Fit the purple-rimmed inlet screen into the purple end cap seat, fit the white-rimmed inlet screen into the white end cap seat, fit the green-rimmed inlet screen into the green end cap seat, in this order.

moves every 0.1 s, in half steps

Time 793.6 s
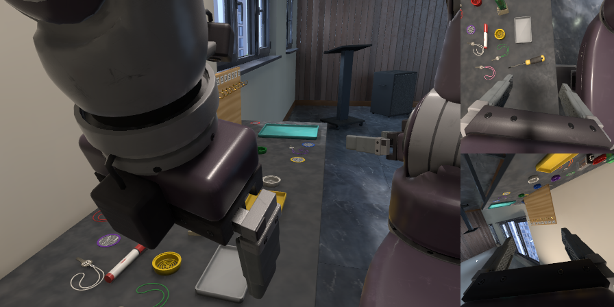C519 R569548413453515587412493454094e595471360 L492538306510591541585513449094e522443241

R499498498 L499500498
R499492498 L499494498
R498480500e500482500 L499480498e500482500
R498464500e501466502 L498464500e500464502
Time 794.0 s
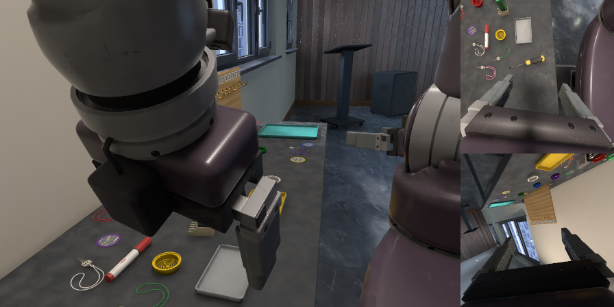C519 R569545413453515587412493454094e594469360 L492535306510591541585513450094e522441240

R499452498e499454498 L498454500e500456500
R499448498e495450495 L499450498e503458495
R499452498e499454498 L499454498e503458497
R499462498e503466503 L498464500e497460503
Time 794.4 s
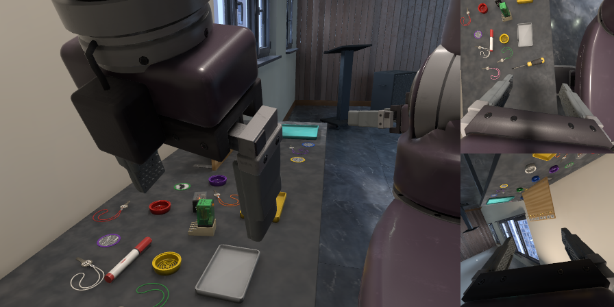C519 R569534413453515587412492454094e594458359 L492525306510591541585513449094e522432240

R500478500e508480508 L498478500e494466507
hold
hold
hold
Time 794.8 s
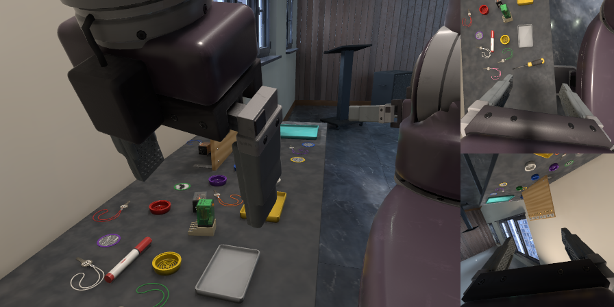C519 R569533413453515587412492454094e595456360 L492523306510591541585513450094e521428241

hold
hold
B500498500
B501493500
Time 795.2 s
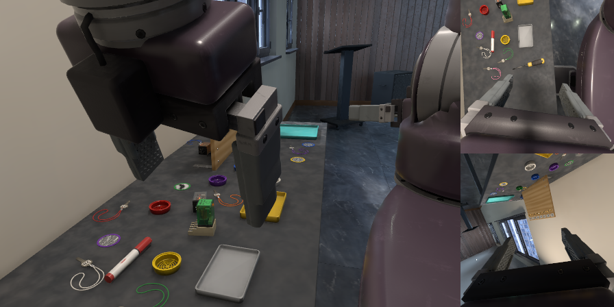C519 R569533413453515587412493454094e595456360 L492523306510590541585513450094e522428241

B502486501
B504479501
B505471501
B506464502
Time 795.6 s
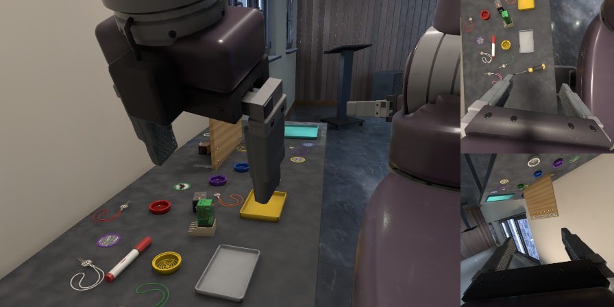C519 R571533423453515587412493454094e597456369 L495523316510590541585513450094e524428250

B507458503
B507452503
B508447502
R500500502 B509442503
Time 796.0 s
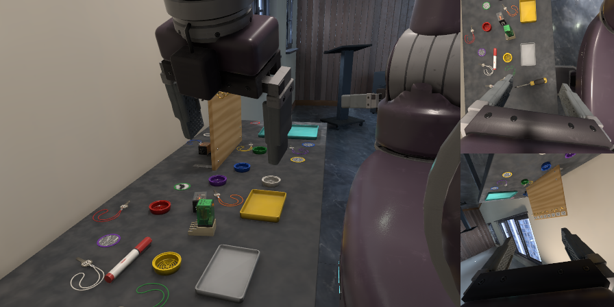C519 R575533445452515587412493453094e601456390 L500523337510590541586513451094e529428270

B510439503
B510435503
B511433503
B511432504
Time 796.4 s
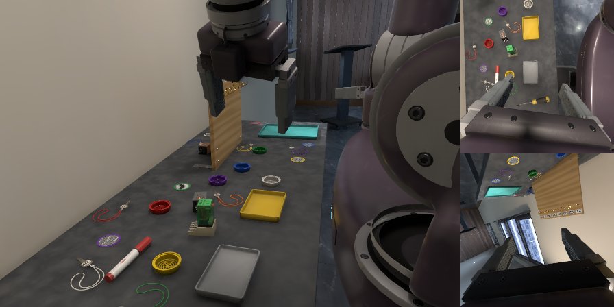C519 R580533474452515586413492452094e606456418 L506523365510591541586513451094e536428297

B511432504
B511432503
B511433503
B510435504
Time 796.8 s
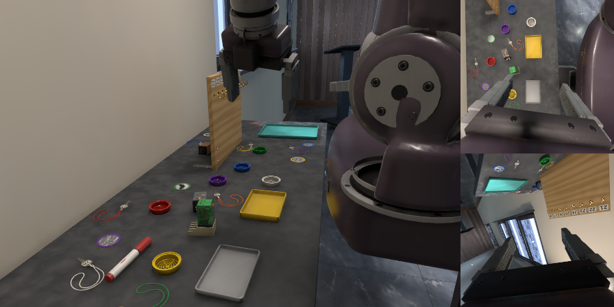C519 R585533504451515586413492451094e612456448 L512523394509591541587513452094e543428326

B510438503
B510442503
B509446503
B508451503
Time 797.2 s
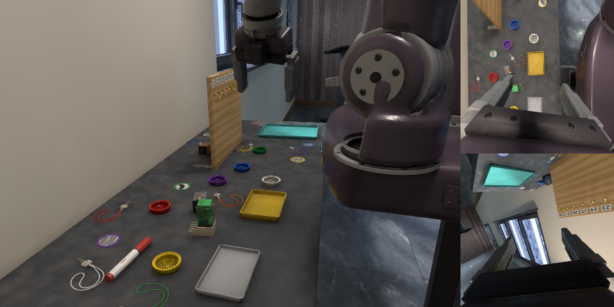C519 R589533528450515585414492450094e617456474 L517523418509591541587513453094e549428351

B507457502
B506463502
B504470501
B503477501
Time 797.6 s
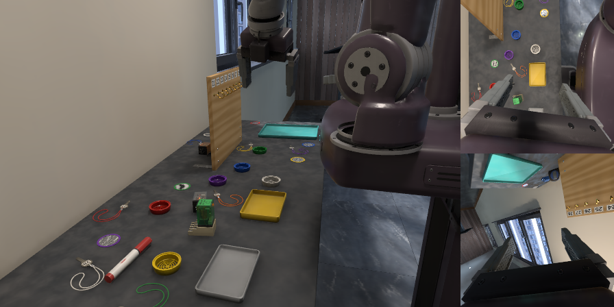C519 R592533544449516585414492450094e620456490 L520523433509591541588513454094e552428368

B502484501
B502491501
hold
hold
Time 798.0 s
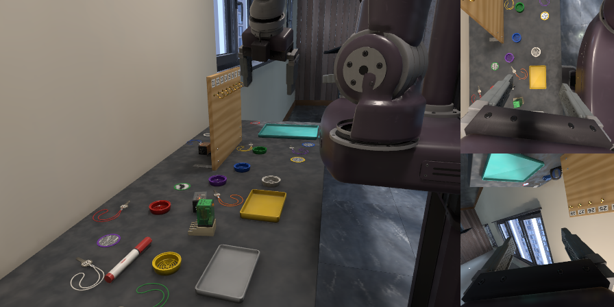C519 R592533547449515585414493450094e620456495 L521523436508591542588513454094e553428372

hold
hold
hold
hold
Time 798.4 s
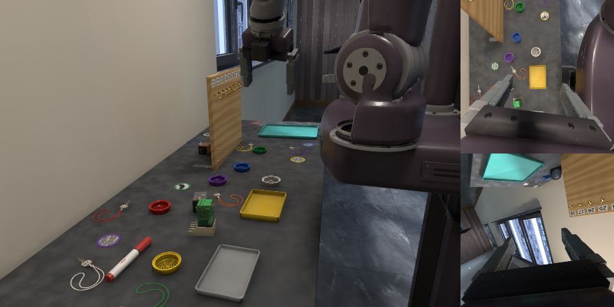C519 R592533547449515585414492450094e620456495 L521523436508591542588513454094e553428372

hold
hold
L483508494500492500500
L465518492500484498500
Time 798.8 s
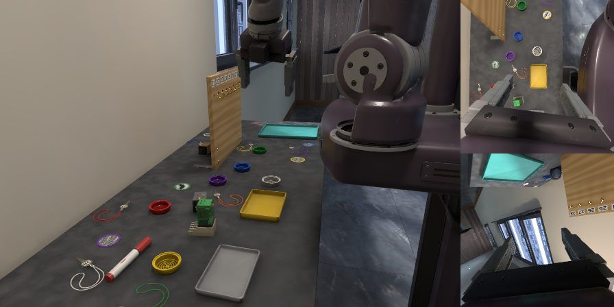C519 R592533547449515585414492450094e620456495 L518525435507591542589513457094e552428373

L447526487500476498500
L434534484500468498474
L424540482500464498500
L416544480500462498500
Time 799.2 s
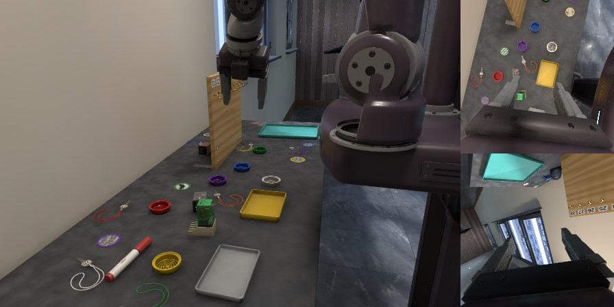C519 R592533547449515585414492450094e620456495 L504533432499590543597510480068e544429379

L411546477500462498500
L409548476500462498500
L405550475500462498500
L401552474500462498500
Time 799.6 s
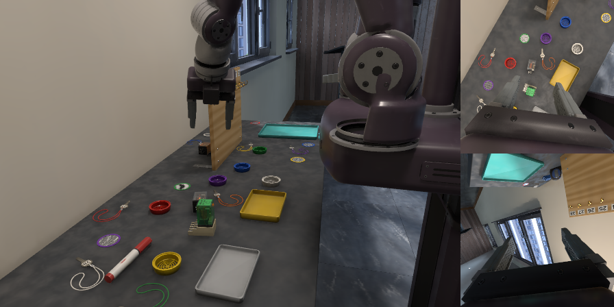C519 R592533547449515585414492450094e620456495 L484544427490590542599507507068e529434384

L402552472500462498500
L402552472502464499500
L401550474502466499500
L401550474502468499500
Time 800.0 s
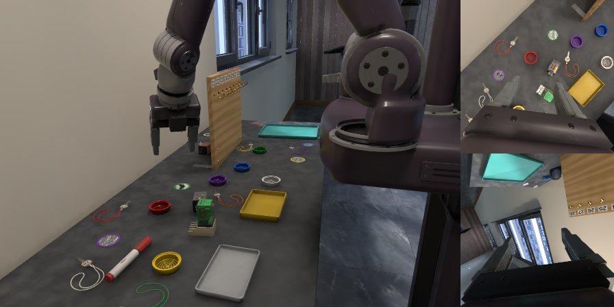C519 R592533547449515585414493450094e620456495 L463555422483590539594504533068e511444386

L401550474502468500500
L402550472502470500500
L404554473502472499500
L407558476502474499500
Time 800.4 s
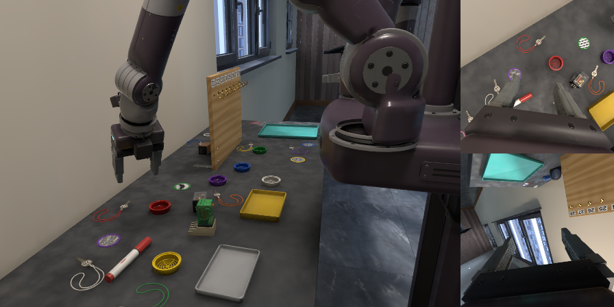C519 R592533547449515585414493450094e620456495 L443568416477590536585501552068e496456386

L415566478502478500500
L425572480502480500500
L442572484501484502500
L459566490501490502500
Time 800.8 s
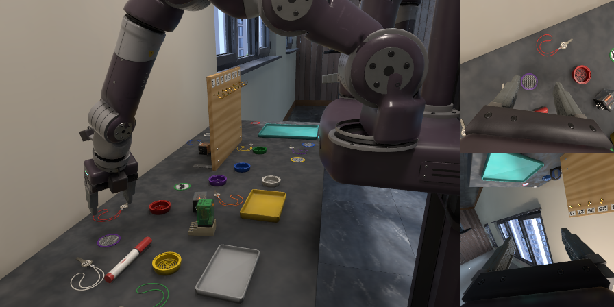C519 R591533547449516585414493450094e620456495 L428584412473590534578499563068e484473385

L477554494501494502500
L486540497
L494520499
hold
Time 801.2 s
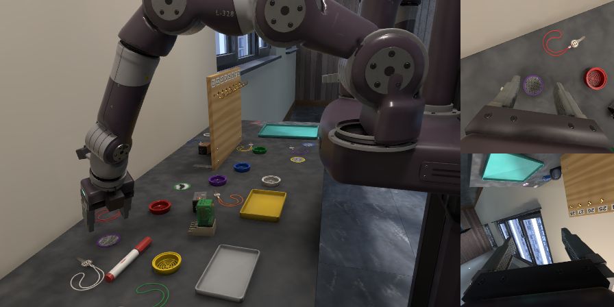C519 R591533547449516585414493450094e620456495 L426592412472590534577499564068e480482385

hold
hold
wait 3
L500496498
hold
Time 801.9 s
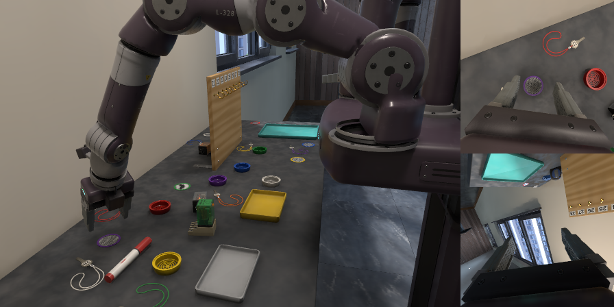C519 R591533547449515585414493450094e620456495 L426591412472590534577500564068e480482385

hold
hold
L496514501
L492530500
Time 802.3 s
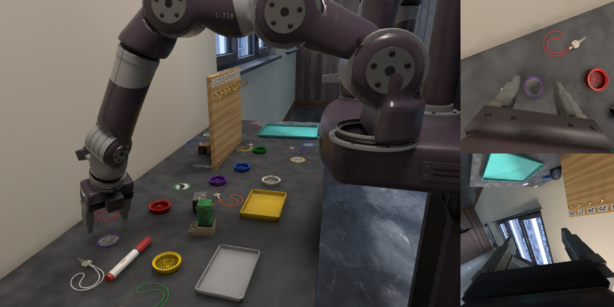C519 R592533547449515585414493450094e620456495 L425594412472590534577500564068e480483385

L492534500
L494530501
L496526499
L500520498
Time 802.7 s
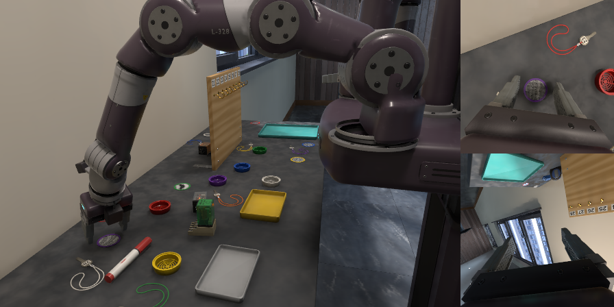C519 R591533547449516585414493450094e620456495 L424600412472590534577500564068e478490385

L500514498
L500512498
hold
hold
hold
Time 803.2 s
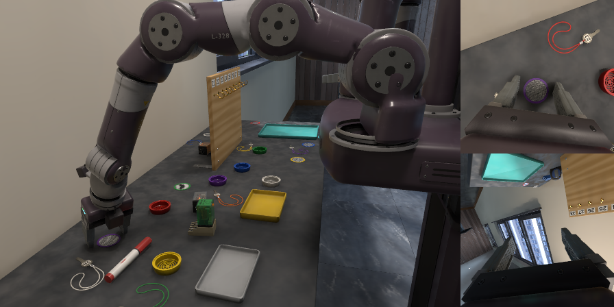C519 R592533547449515585414493450094e620456495 L424602412472590534577500564068e478492385

L500500500500500500479
hold
hold
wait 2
L500500498500500500494
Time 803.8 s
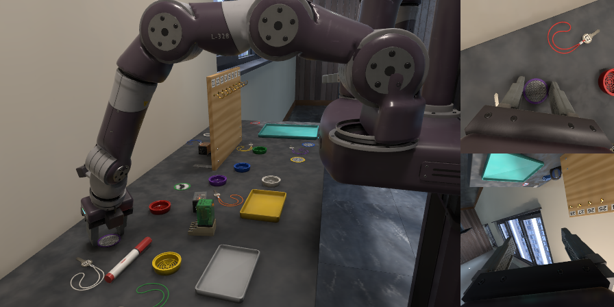C519 R591533547449515585414493450094e620456495 L424602412472590534577499564051e478492385

hold
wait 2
L502488500
L502472500
L505454505500502500500
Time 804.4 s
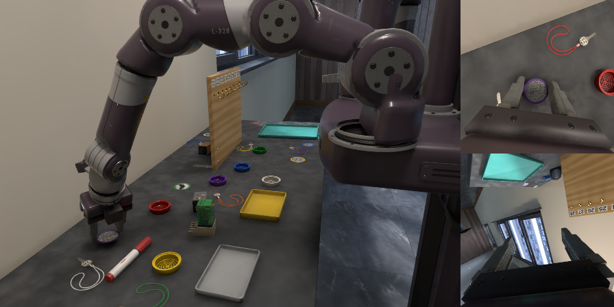C519 R591533547449515585414493450094e620456495 L424599412472590534577500564051e478490385

L514442512500504500500
L525430524500506500500
L538424538500510500500
L549430553500516500500
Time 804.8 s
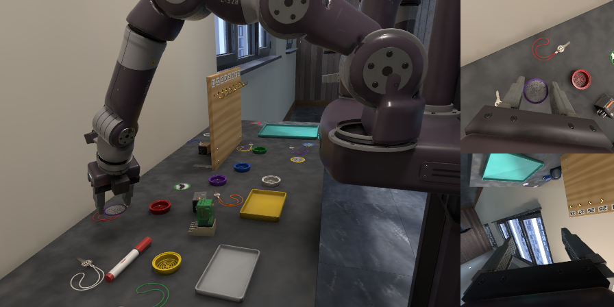C519 R591533547449515585414493450094e620456495 L430583419473590535580501559051e483476388

L561444564500520498500
L569466572500522498500
L572482579500524498500
L573492581500526498500
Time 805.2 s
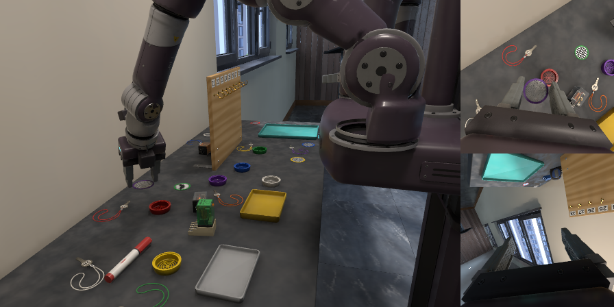C519 R592533547449515585414493450094e620456495 L444577435480590539589500545051e491467396

L576498580500528498500
L576500580500526498500
L574498579502526500500
L574500577502528500500
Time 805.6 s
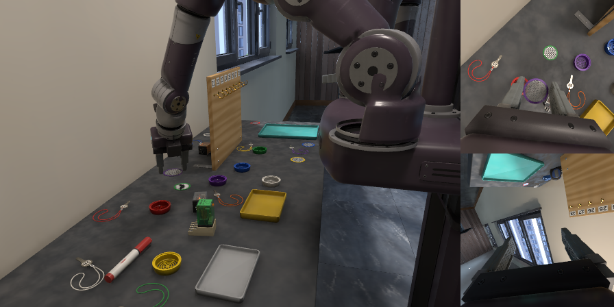C519 R592533547449516585414493450094e620456495 L460577453488590542596501527051e498466406

L574498579500526498500
L574500579500526498500
L574502577502526500500
L571516573502526499500
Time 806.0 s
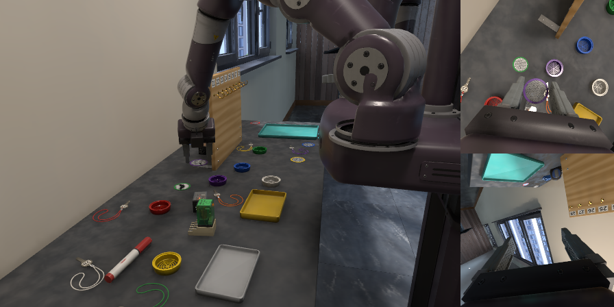C519 R592533547449516585414493450094e620456495 L476578470496590543600501507051e505467417

L564528567500522498500
L551540555502518500500
L536548539502512500500
L520546521502506499500
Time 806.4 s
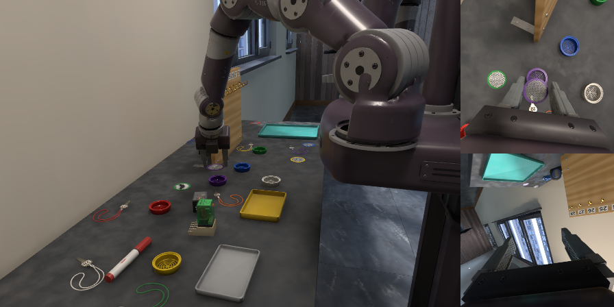C519 R592533547449516585414493450094e620456495 L486587481502590543600500495051e508475426

L508536510502504500500
L501520502
hold
hold
